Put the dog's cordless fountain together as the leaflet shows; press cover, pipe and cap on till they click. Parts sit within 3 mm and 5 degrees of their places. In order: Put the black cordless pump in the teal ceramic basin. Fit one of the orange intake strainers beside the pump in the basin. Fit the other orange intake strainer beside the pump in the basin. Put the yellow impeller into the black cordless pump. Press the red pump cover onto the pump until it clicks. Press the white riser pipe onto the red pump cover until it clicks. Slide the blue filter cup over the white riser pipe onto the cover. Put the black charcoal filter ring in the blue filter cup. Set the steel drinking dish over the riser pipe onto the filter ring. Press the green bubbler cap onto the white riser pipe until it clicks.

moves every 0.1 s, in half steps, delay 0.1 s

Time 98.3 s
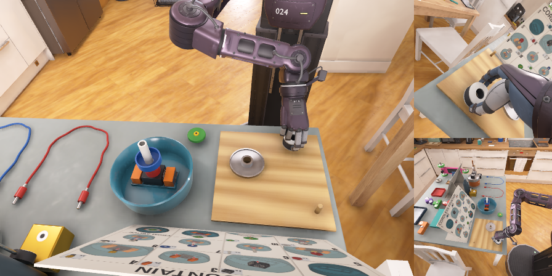C550 R549636358500600500502500400047t513506605i520564606m505567606r492534556l482533550e485575398

Rt501520498i499493498m500491498
Ri499492499r500500497l501500498
Rt501519497i499489498m500491498l501500498
R501498502r500500498
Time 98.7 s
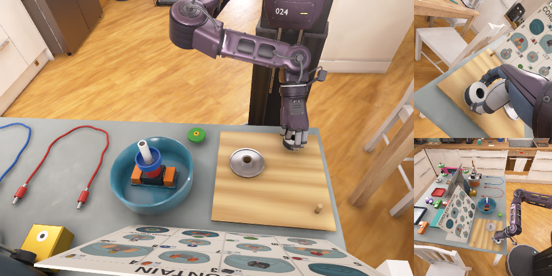C550 R549636358500600500502500400043t512509605i520564605m505564605r492533553l482533548e485575398

R496484500i499488498r500500498l500500498e496476500
R483470496m500491498r500500498l500500498e490454502
R457454490e468442516
R430446484498500501500t502520497i498489498r500500498l500500498
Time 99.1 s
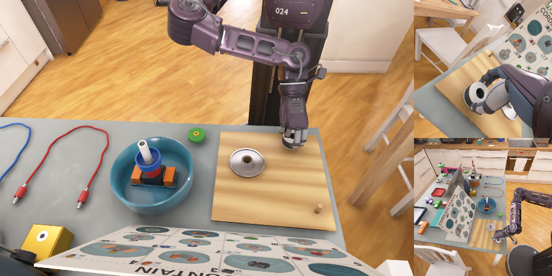C550 R548633358499600500502500400042t512508604i520564605m505564605r492533551l482533546e484571399

R411444479493500505500
R401446477489500509500
R397450477489500509500r500501499l500501499
R397454477490500507500
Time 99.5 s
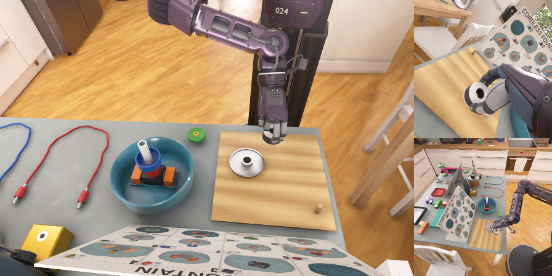C550 R531623354497600496502496400042t513508604i520564605m505564605r492533549l482533544e472562407

R394454476492500506500
R394454476492500508500r499501499l500501499
R395454478492500508500
R394452476491500508500
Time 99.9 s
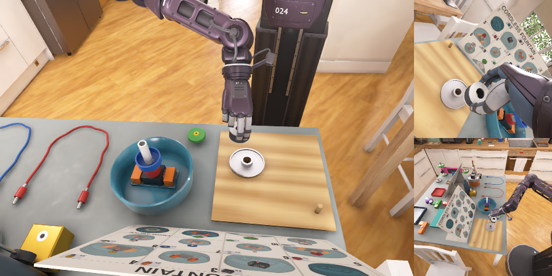C550 R510614349492599490502490401042t513508604i520564605m505564605r492534548l482534543e461558419

R394452476490500507500e471482554
R396454475490500507500r500501499l500501500e477484547
R394454476490500507500e479488544
R395456478491500508500e484490535
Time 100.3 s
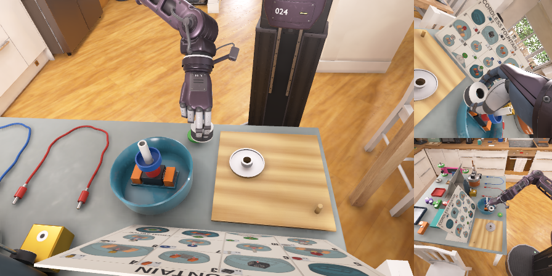C550 R491606345489598484503485401042t513508604i520564605m505564605r491535548l482535543e455554430

R399462478491500508500e488492529
R406468479491500508500
R429486482
R454500489
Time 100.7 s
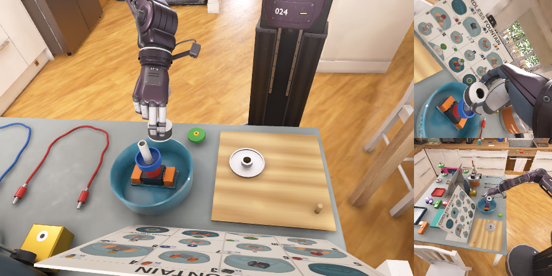C550 R467597339483596477504478403042t513508604i520564605m505564605r491536547l481536543e453553435

R481506495
hold
hold
R503498501
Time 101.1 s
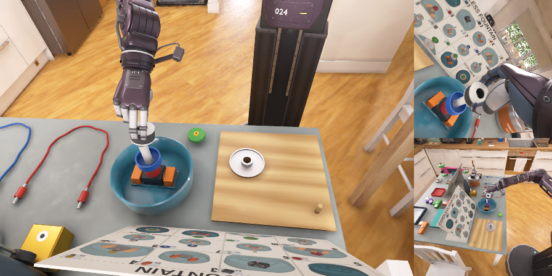C550 R460598337482596477504477403042t513508604i520564605m505564605r491536547l481536543e452554436

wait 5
R505498502
hold
hold
hold
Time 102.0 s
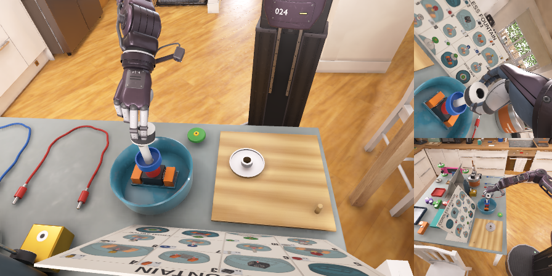C550 R461598338482596477504477403042t513508604i520564605m505564605r491536547l481536543e452554435

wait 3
R503506501
R500514500498500501500
R498514496
R496506495
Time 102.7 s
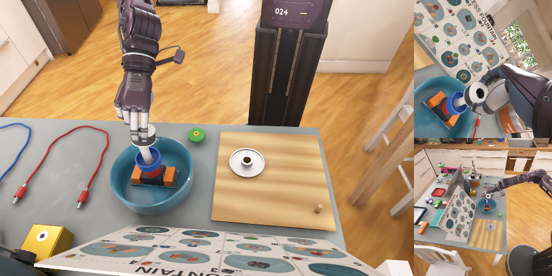C550 R460599337482595476505477403042t513508604i520564605m505564605r491536547l481536543e452554435

R497500493
R497500493501502497500
R497500493513502490500
R494500492525500483500
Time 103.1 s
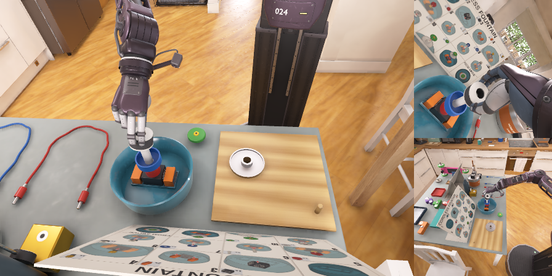C550 R459600336483596477503477403042t513508604i520564605m505564605r491536547l481536543e453555434

R495502489534500477500
R499506492532500478500
R503504497522500484500
R503500501
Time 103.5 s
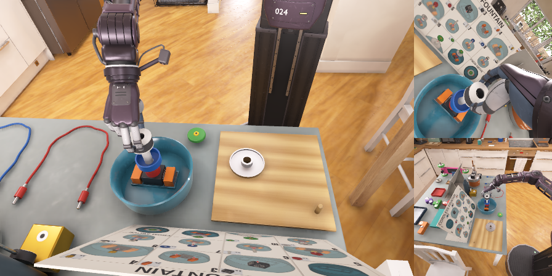C550 R458601334498600498502498400042t513508604i520564605m505563605r491536547l481536543e457554426

hold
hold
R503498501500500500500
hold
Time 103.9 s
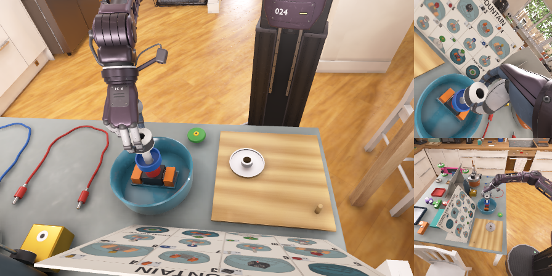C550 R458601335499600499502499400042t513508604i520564605m505563605r491536547l481536543e458555425

hold
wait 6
R503508501
R504522500501498502500
R504536500
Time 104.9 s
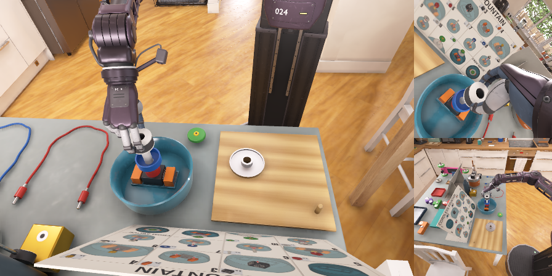C550 R458602335499600499502500400042t513508604i520564605m505563605r491536547l481536543e458555425

R503544501e500512500
R503538503
R503528503
R503518501
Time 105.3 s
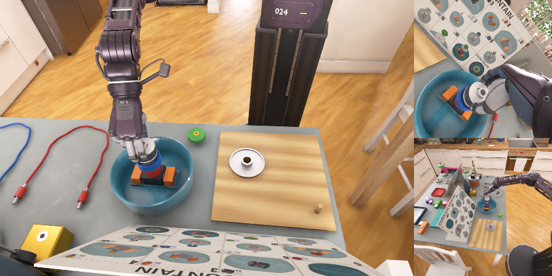C550 R458610335499600500503500400042t513508604i520564605m505563605r491536547l481536543e458558424

R503514501
R503506501
hold
hold
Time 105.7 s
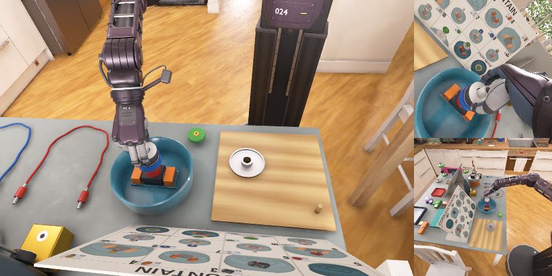C550 R459613335499600500503500400042t513508604i520564605m505563605r491536547l481536543e458559424

hold
R503504501
R503512501
R503514501
R503512501t502515499i499492499m500493498
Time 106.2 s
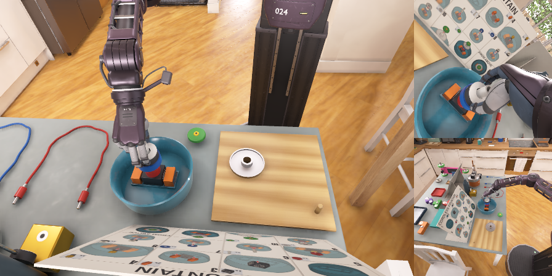C550 R459614335499600500503500400042t513508604i520564605m505563605r491536547l481536543e458560424

R503504501t501505500i500497500m500498500
R503498501t500499500i500501500m500501500
Rt499497500i500503500m500503500
Rt499496500i500505500m500505500
